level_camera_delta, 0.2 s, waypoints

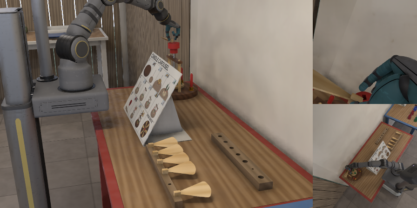R 77 305 1858, -6 95 31, 95 -4 31, 12, tips 12 22 105, 13 56 105, 6 37 62. Base. Camera 594, -1 34 94, 100 2 0

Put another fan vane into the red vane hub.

R498473498500499500499t500500500i499500500m500500500 B500500500
